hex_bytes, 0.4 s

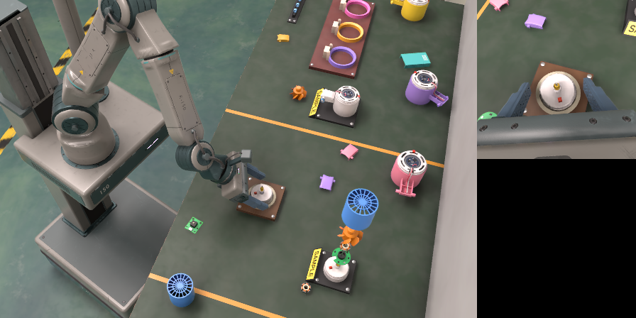R 57 1096 677, 70 72 3, 4 0 -100, 80. Base. Camera 1140, 0 82 58, 100 0 0

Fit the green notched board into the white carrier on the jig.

77C4206BD8AF7B47508E47FE8007FC
